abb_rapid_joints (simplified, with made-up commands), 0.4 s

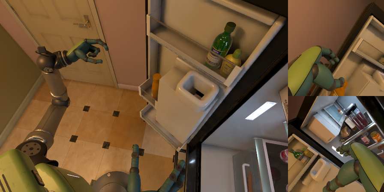R joints 3 134 67 140 -101 88 2, 356 -160 1486, 91 41 -8, 41 -91 3, 96, tips 15 -12 123, 21 106 124, 4 106 125, -13 107 122, -28 104 102. L joints 54 44 8 119 68 -74 77, 505 269 1434, 45 -87 -20, -87 -38 -32, 46, tips 16 -18 124, 23 -79 125, 6 -79 125, -10 -40 65, -21 -39 59. Camera 285 -195 1901, 36 37 -86, 69 -72 -2
T_ROB_R: MoveAbsJ [3.0,134.3,66.8,140.0,-101.0,87.6,1.7], v10, fine, tool0;
T_ROB_R: g_MoveTo 96.0;
T_ROB_R: Set_thumb [14.9,-12.1,123.1];
T_ROB_R: Set_index [21.1,105.7,124.2];
T_ROB_R: Set_middle [3.9,106.3,125.3];
T_ROB_R: Set_ring [-12.6,106.7,121.6];
T_ROB_R: Set_little [-28.1,104.4,102.2];
T_ROB_L: MoveAbsJ [54.2,43.9,8.5,119.0,68.0,-74.2,76.7], v10, fine, tool0;
T_ROB_L: g_MoveTo 45.7;
T_ROB_L: Set_thumb [15.6,-18.3,124.1];
T_ROB_L: Set_index [23.3,-78.7,125.4];
T_ROB_L: Set_middle [5.8,-79.4,124.9];
T_ROB_L: Set_ring [-9.9,-40.3,65.2];
T_ROB_L: Set_little [-21.0,-38.9,58.8];

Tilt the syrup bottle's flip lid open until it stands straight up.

T_ROB_R: MoveAbsJ [2.8,130.8,70.7,136.6,-94.1,80.9,-9.3], v80, fine, tool0;
T_ROB_L: MoveAbsJ [59.1,43.8,-0.1,113.8,71.7,-73.0,58.9], v150, fine, tool0;
T_ROB_L: g_MoveTo 53.9;
T_ROB_L: Set_thumb [14.6,-12.3,124.1];
T_ROB_L: Set_index [23.3,-81.7,125.4];
T_ROB_L: Set_middle [6.8,-81.4,124.9];
T_ROB_L: Set_ring [-10.0,-40.3,65.4];
T_ROB_L: Set_little [-21.0,-38.9,59.8];
